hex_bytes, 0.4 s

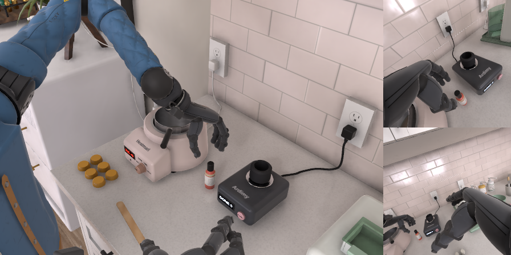R -5 436 318, 2 48 87, 98 -19 8, 96, tips 17 -13 122, 29 106 124, 6 107 125, -18 107 121. L 42 601 710, 9 98 -19, -90 0 -44, 46, tips 17 -15 124, 26 -78 124, 6 -78 124, -15 -79 121. Camera 724, 0 60 80, 100 0 0

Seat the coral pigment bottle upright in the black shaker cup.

8008008008008008000008008008008008008008008008008008008007F3806A6D7F27FB8189787FF7DB80180181B801800824803803824800
